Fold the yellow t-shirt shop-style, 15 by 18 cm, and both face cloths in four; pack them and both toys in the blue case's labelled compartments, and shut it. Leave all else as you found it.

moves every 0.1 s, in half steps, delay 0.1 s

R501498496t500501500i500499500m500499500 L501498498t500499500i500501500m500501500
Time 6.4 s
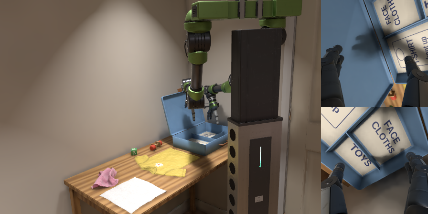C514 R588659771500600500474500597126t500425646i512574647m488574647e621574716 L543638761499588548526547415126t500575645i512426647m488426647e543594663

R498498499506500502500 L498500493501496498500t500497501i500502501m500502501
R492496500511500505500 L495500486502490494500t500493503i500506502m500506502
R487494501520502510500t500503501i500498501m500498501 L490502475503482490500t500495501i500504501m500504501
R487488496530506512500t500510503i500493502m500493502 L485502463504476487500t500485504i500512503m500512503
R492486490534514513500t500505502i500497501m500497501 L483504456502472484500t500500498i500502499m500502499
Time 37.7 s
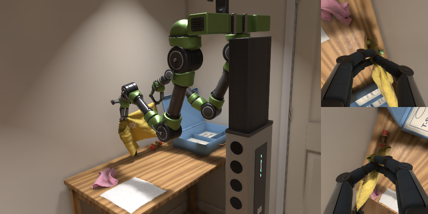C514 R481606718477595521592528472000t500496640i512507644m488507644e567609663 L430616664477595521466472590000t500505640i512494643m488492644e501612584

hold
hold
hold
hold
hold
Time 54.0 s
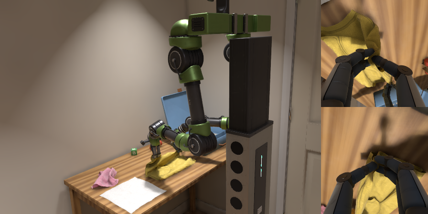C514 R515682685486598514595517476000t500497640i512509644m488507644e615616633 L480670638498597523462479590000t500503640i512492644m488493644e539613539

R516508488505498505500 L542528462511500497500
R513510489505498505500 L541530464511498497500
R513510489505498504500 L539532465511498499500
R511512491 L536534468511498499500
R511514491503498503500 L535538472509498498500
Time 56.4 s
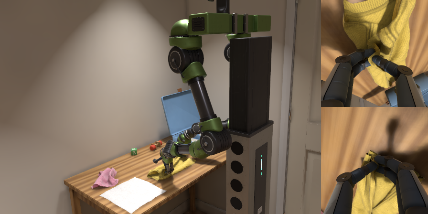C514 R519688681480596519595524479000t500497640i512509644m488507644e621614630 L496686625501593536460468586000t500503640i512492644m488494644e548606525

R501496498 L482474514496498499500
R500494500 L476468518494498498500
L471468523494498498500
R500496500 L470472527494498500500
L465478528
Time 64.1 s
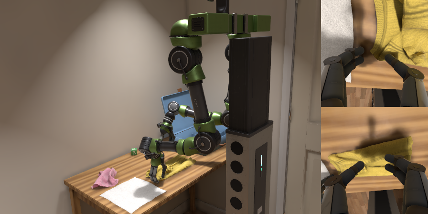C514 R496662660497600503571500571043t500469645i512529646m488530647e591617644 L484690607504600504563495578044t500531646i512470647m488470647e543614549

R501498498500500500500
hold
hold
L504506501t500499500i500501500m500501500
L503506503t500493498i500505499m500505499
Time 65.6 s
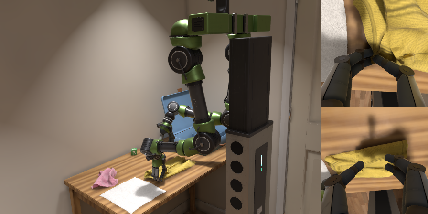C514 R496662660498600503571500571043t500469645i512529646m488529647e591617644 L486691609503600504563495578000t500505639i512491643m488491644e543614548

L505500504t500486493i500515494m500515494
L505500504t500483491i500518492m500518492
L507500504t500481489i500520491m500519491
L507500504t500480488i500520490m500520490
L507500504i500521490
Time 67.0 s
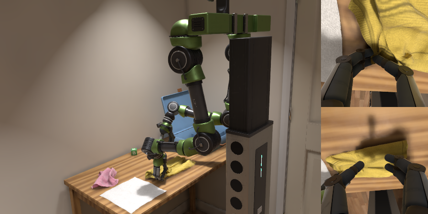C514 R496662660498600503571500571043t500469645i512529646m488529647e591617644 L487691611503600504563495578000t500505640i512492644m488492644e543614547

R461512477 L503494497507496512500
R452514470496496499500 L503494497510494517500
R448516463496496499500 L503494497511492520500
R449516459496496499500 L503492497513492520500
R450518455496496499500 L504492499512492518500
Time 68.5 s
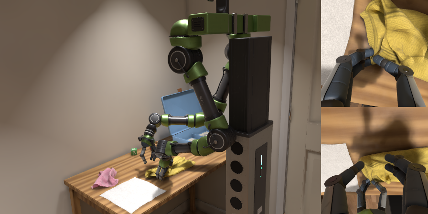C514 R468674632500600495566504575043t500470645i512530646m488529647e565611643 L487689611473594521553496585000t500505640i512492644m488492644e557607535

R482538452t500501500i500501500m500499500 L502498499
R491536458t500503499i500497499m500497499
R496528470t500499500i500499500m500501500
R498516483i500499500
R500506492t500499501
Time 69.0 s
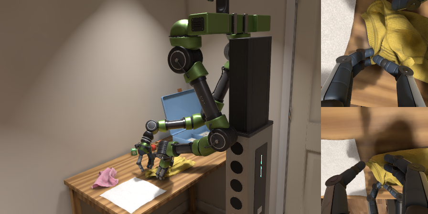C514 R465681623500600494566504575038t500472645i512528646m488527646e561610641 L487689610472593522552496585000t500505640i512492644m488492644e558606534

hold
hold
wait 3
L504500501
hold
hold
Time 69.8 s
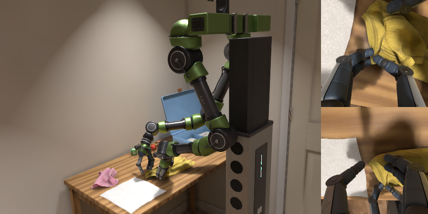C514 R464682622499600494566505575040t500471646i512528646m488528646e561610640 L487689611472593522552496585000t500505640i512492644m488492644e558606534

hold
R504504499
R507512498
R509522496
R510528494
R507532496
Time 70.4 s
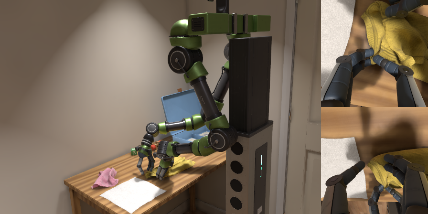C514 R465685622499600494566505575040t500471646i512528646m488528646e561610640 L487689611472593522552496585000t500505640i512492644m488492644e558606534

R505532497
R502528499 L502498501
R502522501
hold
hold
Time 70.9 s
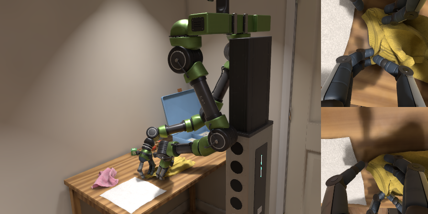C514 R466690622499600494566505575040t500471646i512528646m488528646e560609640 L487689611472593522552496585000t500505640i512492644m488492644e557606534

R504506501m500500501
Ri500501501
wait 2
R504506501m500501502
R505506504t500502500i500499501m500498502
R507506504t500506498i500496499m500498500
R509508507t500504500i500497500m500498501
R509508507t500505499i500496499m500496500
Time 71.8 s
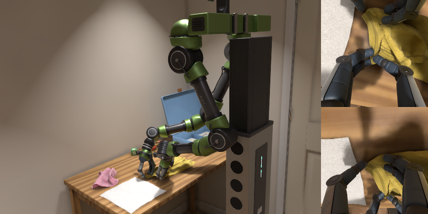C514 R466690622500600495566504575034t500474645i512525646m488526646e560609640 L487689611472593522552496585000t500505640i512492644m488492644e557606534

Rt500513496i500489497m500490498
R509506505t500503500i500497500m500497501
R507506504t500505499i500496500m500497500
R507504504t500515494i500488496m500488497
R507506504t500528485i500478491m500479492
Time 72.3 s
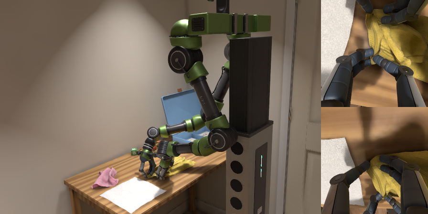C514 R467691623499600495566505575018t500483644i512517645m488518644e561610641 L487689611472593522552496585000t500505640i512492644m488492644e557606534

R507504504t500527485i500478490m500478491
R507502506t500517490i500484493m500483493
R507500506t500515492i500487495m500483493
R509500507m500482493
R509500507t500515492
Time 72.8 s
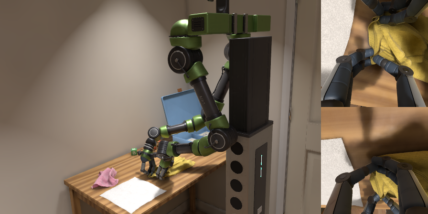C514 R468691624499600494566505575000t500498637i512502640m488509642e562610641 L487689611472593522552496585000t500505640i512492644m488492644e557606534

Rt500516491i500488494m500481492
R505502504t500517491
Rt500517490i500488494m500481491
Rt500518490i500487494m500480491
Ri500487493
Rt500518489m500479490
Rt500519489i500486493
Ri500486492
hold
Rt500519488m500478489
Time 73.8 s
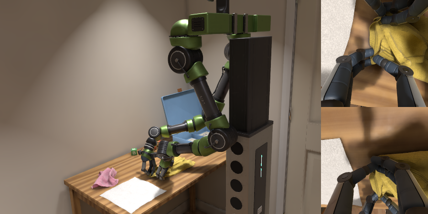C514 R468691625499600494566505575000t500499639i512501642m488509644e563610641 L487689611472593522552496585000t500505640i512492644m488492644e557606534

Ri500485492
Rm500477489
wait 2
R505496504 L504494501
R505488504498500499500t500520487 L504488501498502499500
R505476505498502499500 L506478502498504499500
R505466505i500485491 L505472504496504499500
R507460506499502498500m500477488 L509468505496504499500
R506458508499502498500 L511468507496504501500
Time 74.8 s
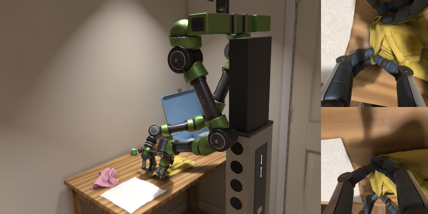C514 R469687626500600493566505575000t500499639i512501642m488509645e565611642 L488685611473594521554497584000t500505640i512492644m488492644e557606533

R508460510499502498500 L512468508496504501500
R511462511499502498500 L514468510498504501500
R515464514 L515466512498504501500
R516466517498502499500 L517466515498504501500
R516470517498502499500 L515472514
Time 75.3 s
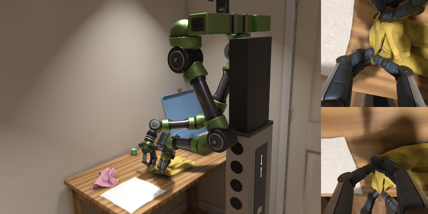C514 R471679628501600492568505574000t500499639i512501642m488509645e568612642 L490678613473594519556499583000t500505640i512492644m488492644e555605528

R513478514 L513480512498502499500
R510488509 L509488507
R505494504
hold
hold
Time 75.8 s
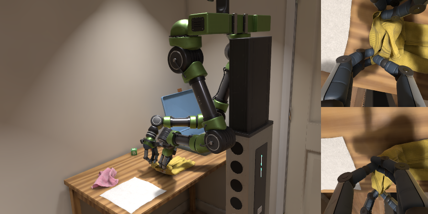C514 R473675630501600491568505573000t500499639i512501642m488509645e570613643 L492675615473594519557500582000t500505640i512492644m488492644e553605527

hold
R508490508 L509490507498500501500
R514480518498500501500 L515480512
R525470532497500503500 L525468521497500503500
R533464540497500503500 L532464527497500503500
R540464544495500503500 L538464535496500505500
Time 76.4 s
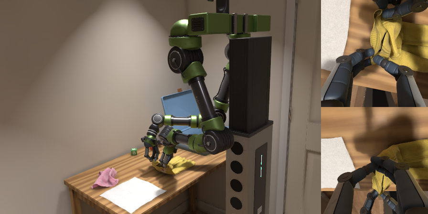C514 R475672634500600490568507573000t500499639i512501642m488509645e574614644 L494672617472594517557502582000t500505640i512492644m488492644e548605523

R541466547495500505500 L541466540495498505500
R543474549495500505500 L542472543495498505500
R542478551495500505500 L544478545495498505500i500521489
R546484552495502505500 L546484546496500505500
R548484553495500505500 L549486549496500505500
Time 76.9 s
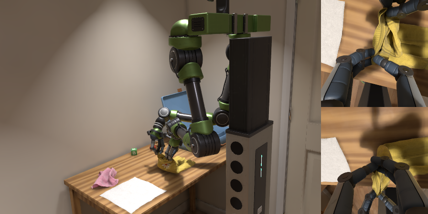C514 R483665644497599486568512572000t500499639i512501642m488509645e582616645 L503666626468594513556508582000t500505640i512492644m488492644e532608522

R550488553495500505500 L551488549495500505500
R550492553495500505500 L550490551495498505500
R548498553495500505500 L548496551495498505500
R548504551496500505500 L548502551496498505500
R546512550497500503500 L547512548496500505500
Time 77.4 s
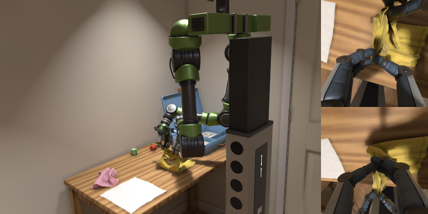C514 R493664656493598482568518571000t500499639i512501642m488509645e590617645 L513664637464593509555513582000t500505640i512492644m488492644e521613532

R546518550497500503500 L547518548497500503500
R546526550495500503500 L545524548495500503500
R547530548495500505500 L545528548495498503500
R546532546 L544532545495498505500
R542534543497500503500 L542534543
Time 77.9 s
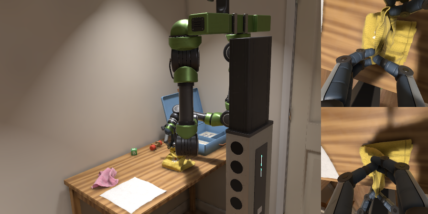C514 R503669667490597478567523571000t500499639i512501642m488509645e594617645 L522669648461592506554518582000t500505640i512492644m488492644e520616546

R540536542497500503500 L539536540497500503500
R536540541497500503500 L537540539
R537542539 L536544537497500503500
R533544538499502502500 L534546534
R529540531498500501500 L527538528
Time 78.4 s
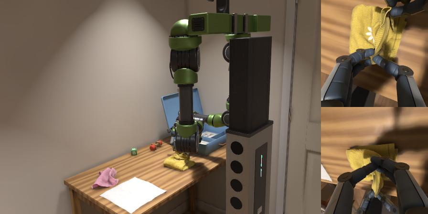C514 R511677676487596476566526570000t500499639i512501642m488509645e594617645 L530677656459591503553521582000t500505640i512492644m488492644e522617558

R521532522 L521530520500500500500
R512518509 L512518509500500500500
hold
hold
hold
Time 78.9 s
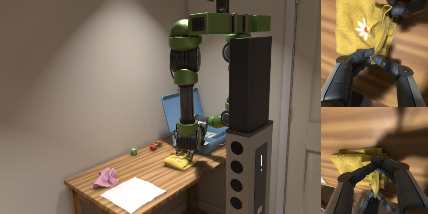C514 R515683680487596475566527570000t500499639i512501642m488509645e594617646 L533683660458591502553522582000t500504640i512492644m488492644e523617562

L501498498
hold
hold
hold
L499498498
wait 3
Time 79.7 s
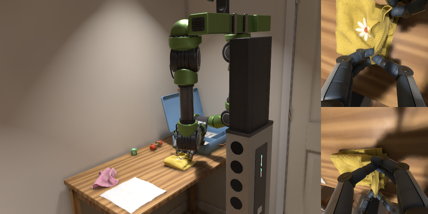C514 R515683680487596475566527570000t500499639i512501642m488509645e594617646 L533682660458591502553522582000t500504640i512492644m488492644e523617562

hold
R502500501t500517490i500487493m500479490 L502500501t500483491i500517492m500517492
R503502503t500505498i500498498m500489495 L504502501503500497500t500485492i500515492m500515493
R505502504t500490504i500510503m500501500 L505502504t500491496i500510495m500510495
R505502504t500485506i500514504m500506502 L505502504505502495500t500504502i500499500m500499500
R505502504t500479506i500515503m500511501 L505502504505502495500t500514505i500490502m500490502
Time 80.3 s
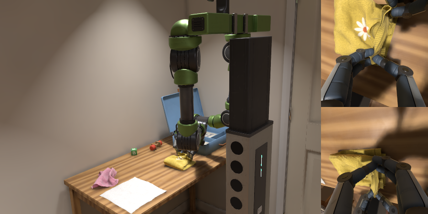C514 R515683680487596475566527570000t500492642i512508645m488511645e594617646 L534683661460592504553520582000t500505640i512491645m488491645e523617562

R505502504t500487504i500509502m500507502 L503502503505502495500t500515505
R505502504t500490501i500509501m500508501 L503502503505500495500t500518504i500486502m500486502
R505500504t500496500m500505500 L503502503505500495500t500510502i500491501m500491501
R505502504 L505502505505500495500t500505500i500495500m500495500
R507500504 L507502506505502495500
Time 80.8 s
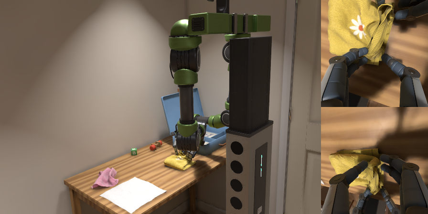C514 R516684681487596475566527570027t500477646i512521647m488521647e594617646 L535684662463593508555515583030t500524646i512477647m488477647e522617561

R513500512 L515500514505502495500
R521496520 L523496521505502495500
R521484522 L527482524505502495500
R516468519 L522468518505502495500
R506450514 L514450508505500495500
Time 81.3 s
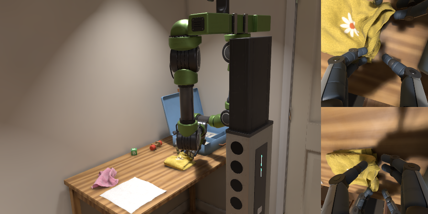C514 R520682685487596475566527570028t500477646i512522647m488522647e594617647 L539682666467594512556510582030t500524645i512477647m488477646e523617563

R498436508502500499500 L503440497505500495500
R489430503505500497500 L491436481506500493500
R484432498505500495500 L476440466506502493500
R483438495506500493500 L464446457505502495500
R481448495506500493500 L458452449505502495500
